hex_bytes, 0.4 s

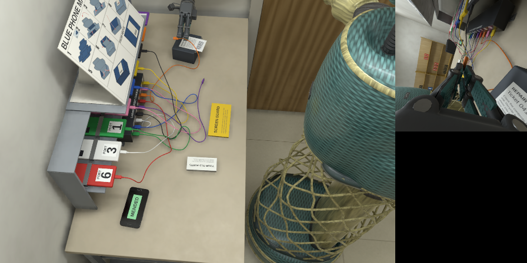R -66 1224 1256, -12 26 -96, 0 97 26, 6. Base. Camera 1396, 0 85 52, 100 0 0

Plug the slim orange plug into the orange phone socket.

A65888785AC88AB869FFF800800800
